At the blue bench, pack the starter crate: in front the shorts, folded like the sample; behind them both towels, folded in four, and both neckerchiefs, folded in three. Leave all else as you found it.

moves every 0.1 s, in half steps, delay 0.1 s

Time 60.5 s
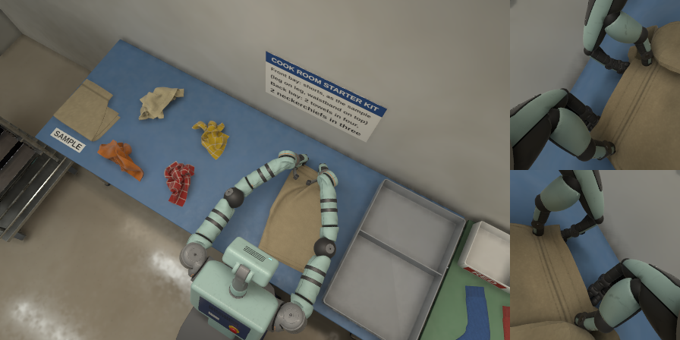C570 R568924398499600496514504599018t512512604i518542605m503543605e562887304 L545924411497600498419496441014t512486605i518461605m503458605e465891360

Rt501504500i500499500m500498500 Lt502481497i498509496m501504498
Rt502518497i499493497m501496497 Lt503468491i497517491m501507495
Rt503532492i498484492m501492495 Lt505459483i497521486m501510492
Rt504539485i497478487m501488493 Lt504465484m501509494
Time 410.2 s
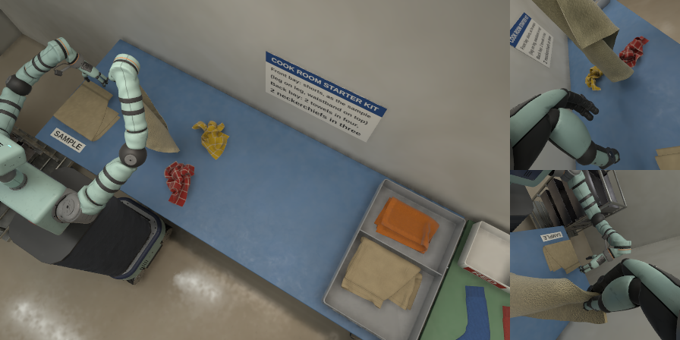C570 R377779435516596525407506536000t510534605i518539605m504544606e387788369 L318839476483599503403483518056t513495604i518426605m503426606e242827464

L532494489500494500500t500493500i500506500m500505499e535502493
L549492483500492498500t500494501m500505500
L562492479500490498500t500495500i500506500m500505500
L564492478500490498500t500497500i500502500m500501500
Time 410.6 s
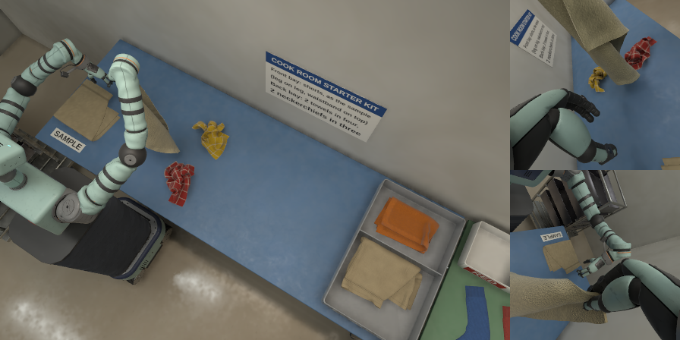C570 R377779435516596525407506536000t510534605i518539605m504544606e387788369 L328838473484599502402483513044t513489604i518432605m503432605e251826463

L560490477501490496500t501486498i499509499m500504499
L556490476501490496500t500499500i500502500m500501500
L552492476500490498500t501487498i500509499m500506499
L548494475498490498500t499505501i500497501m500501501
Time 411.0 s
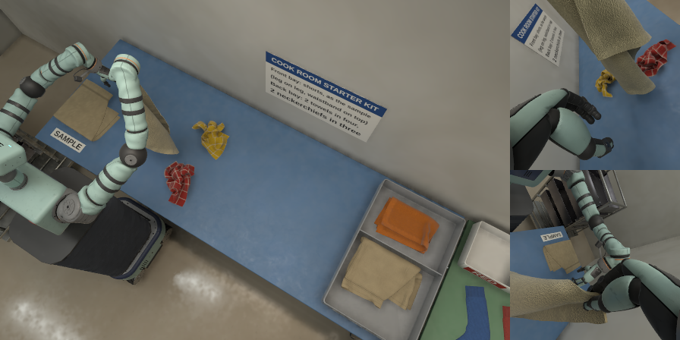C570 R377779435516596525407506536000t510534605i518539605m504544606e387788369 L340837469485599501401485506033t513482604i518438605m503434605e259823460

L544494475495490495500
L541494474486490496500
L538492476478490497500m500499500
L534494477476492498500
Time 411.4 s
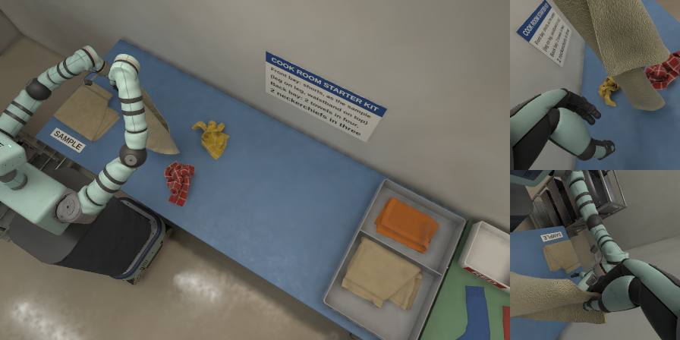C570 R377779435516596525407506536000t510534605i518539605m504544606e387788369 L351836464486599492401486500037t512485604i518435606m503435606e268821456

L534494477476492498500
L532494477476492496500
L530494476474492496500
L528496478474492498500
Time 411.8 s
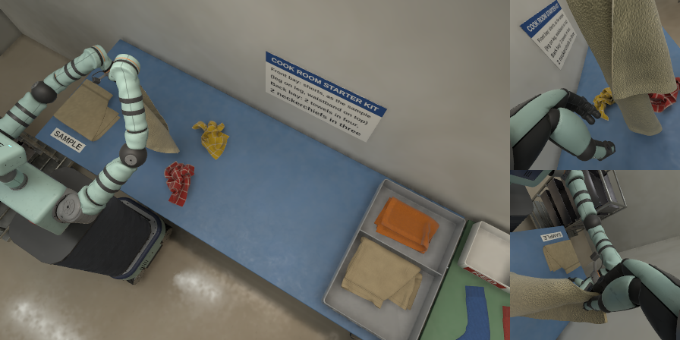C570 R377779435516596525407506536000t510534605i518539605m504544606e387788369 L359836458489595472401487496038t512486605i518435606m503435605e275819451

L525496480476492498500
L517496482482494497500
L510498487486494498500
hold
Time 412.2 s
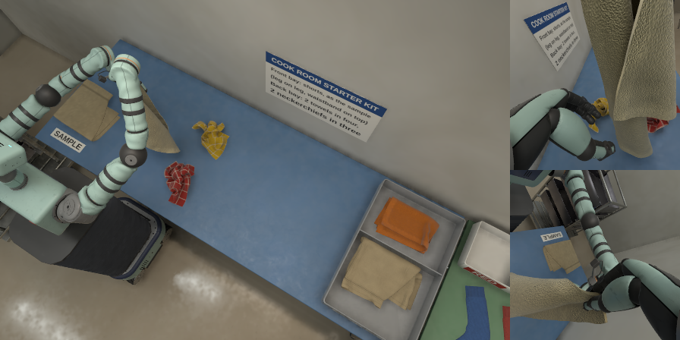C570 R378779434516596525407506536000t510534605i518539605m504544606e387788369 L365835454492590456401487493038t512486605i518435606m503435605e281818446

L496496497
hold
hold
hold
hold
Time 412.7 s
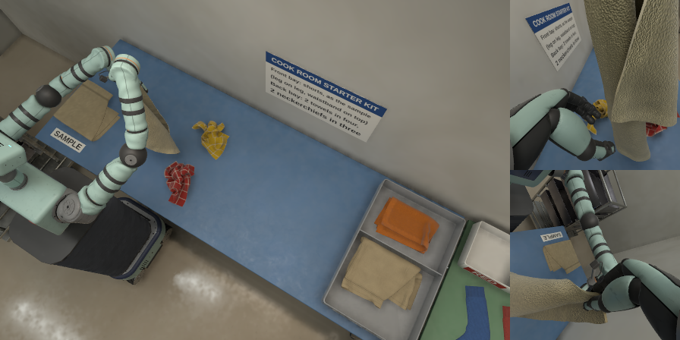C570 R377779435516596525407506536000t510534605i518539605m504544606e387788369 L365835454492589454401488492038t512486605i518435606m503435605e282818445

hold
L492496497
hold
L494498499
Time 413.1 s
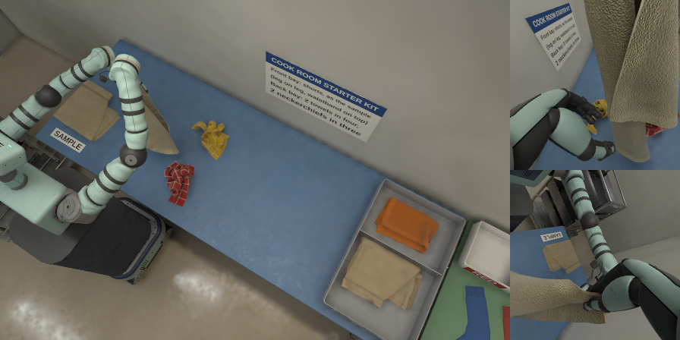C570 R377779435516596525407506536000t510534605i518539605m504544606e387788369 L365835453492589455401488492038t512486605i518435606m503435605e282818446

hold
hold
hold
hold
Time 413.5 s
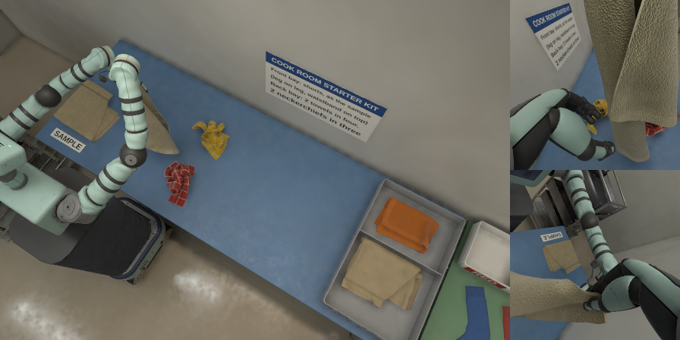C570 R377779435516596525407506536000t510534605i518539605m504544606e387788369 L365835454492589455401488492038t512486605i518435606m503435605e282818446

hold
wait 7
L499498494
L504498488
L507498483
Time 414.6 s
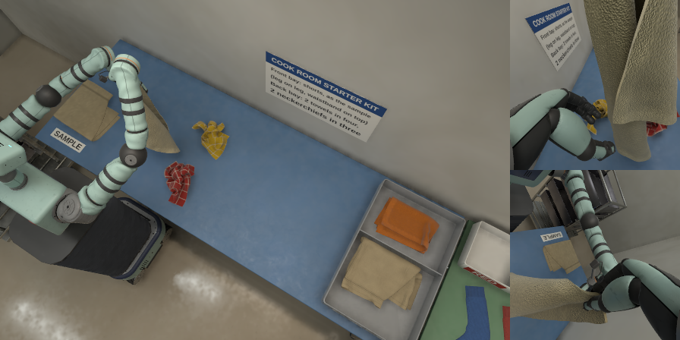C570 R377779435516596525407506536000t510534605i518539605m504544606e387788369 L365835453492589454401488492038t512486605i518435606m503435605e282818446

L509500479
L508500477
L504498474
L500498474
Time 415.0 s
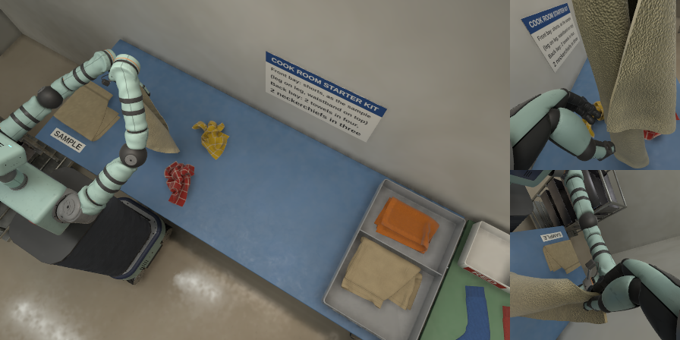C570 R377779434516596525407506536000t510534605i518539605m504544606e387788369 L368836449492589455401487492038t512486605i518435606m503435605e284818444

L498498473
L492498470
L491498470
L490498474
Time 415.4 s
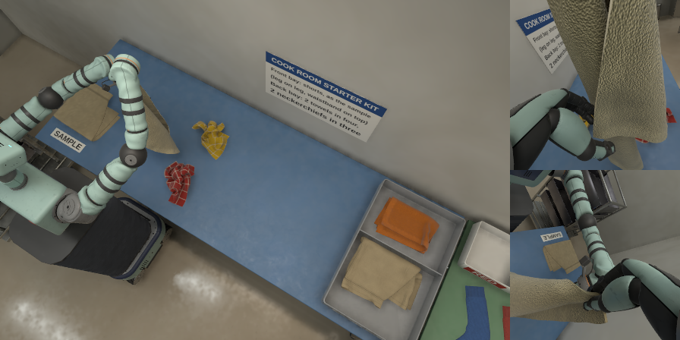C570 R377779435516596525407506536000t510534605i518539605m504544606e387788369 L369836443493589455401488492038t512486605i518435606m503435605e282822446

L491498480
hold
L494496497
hold
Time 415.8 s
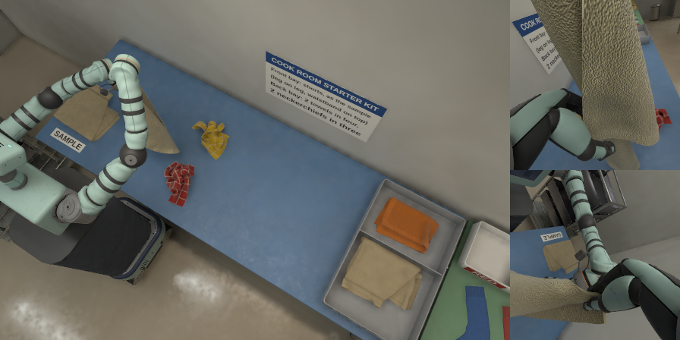C570 R377779435516596525407506536000t510534605i518539605m504544606e387788369 L368836440493589455401488492038t512486605i518435606m503435605e281823447

hold
hold
hold
hold
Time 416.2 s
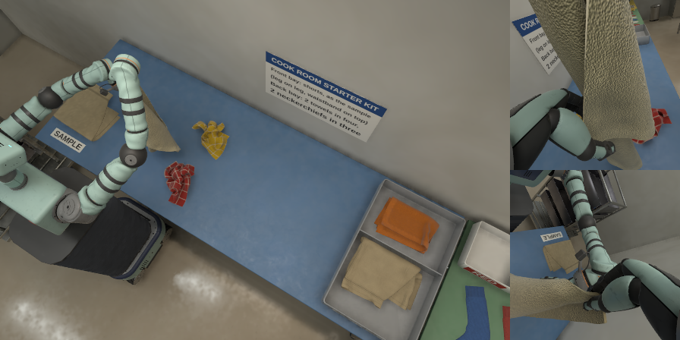C570 R377779435516596525407506536000t510534605i518539605m504544606e387788369 L368836440492589455401488492038t512486605i518435606m503435605e281823447

hold
hold
Lt500495500i500505500m500505500
Li500506500
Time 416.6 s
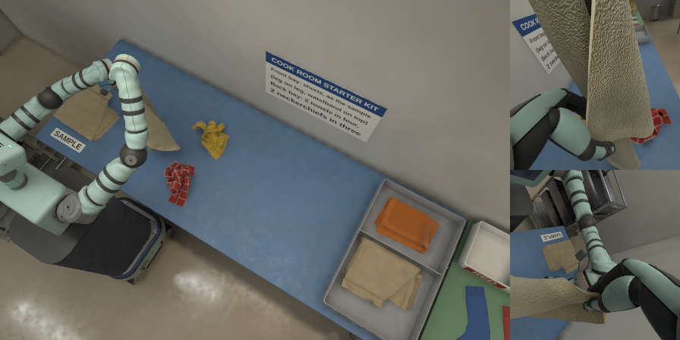C570 R377779435516596525407506536000t510534605i518539605m504544606e387788369 L368836440492589455401488492038t512486605i518435606m503435605e281823447

L498498498t500495500i500506500m500505500
Lt500495500i500506500m500505500
L496496499t500496500i500506500m500505500
Lt500496500i500506500m500505500
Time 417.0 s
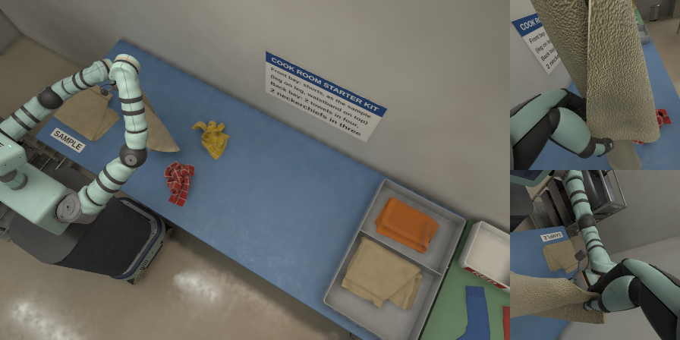C570 R377779435516596525407506536000t510534605i518539605m504544606e387788369 L368836439492589454401488492026t512480605i517442606m503441605e281823446

Lt500495500i500506500m500505500
Li500506500m500505500
Lt500496500i500507500m500505500
Lt500495500i500507500m500505500
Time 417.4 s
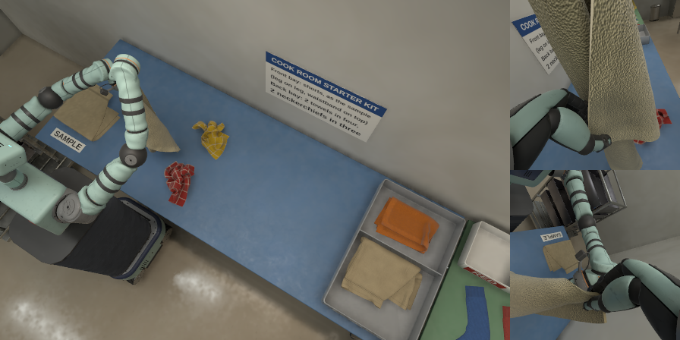C570 R377779435516596525407506536000t510534605i518539605m504544606e387788369 L368836440492589455401488492015t513475605i517449606m503447605e281823446

Lt500495500i500507500m500505500
Lt500495500i500507499m500506500
Lt500495500i500507498m500506500
Lt500494500m500506500
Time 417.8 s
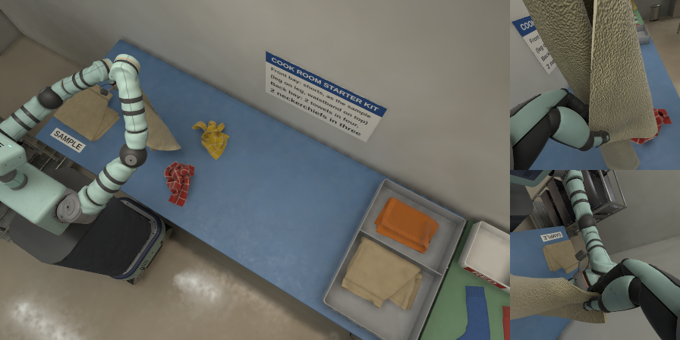C570 R377779435516596525407506536000t510534605i518539605m504544606e387788369 L368836440492589455401488492003t513471605i518456606m503454606e281823446

Lt500493499m500506499
Lt500497499i500502499m500506499
Lt501484495i499510496m500505497
Lt503471487i497519491m501509494
